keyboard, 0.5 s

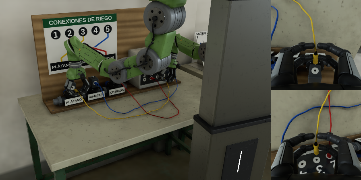R 183 635 1571, -24 96 -15, -83 -28 -49, 4, tips 18 -10 131, 18 10 131, -18 13 131, -18 -13 131. L -286 595 1288, 1 100 -1, -85 0 -53, 5, tips 19 10 131, 18 -11 131, -18 -13 131, -18 13 131. Base. Camera 704, 0 40 92, 100 -1 0

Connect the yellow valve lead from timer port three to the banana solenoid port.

R> a1 f1 w2 middle 0 -3 -1 ring 0 2 -1 L> a1 f1 w2 middle 0 2 -1 ring 0 -2 -1
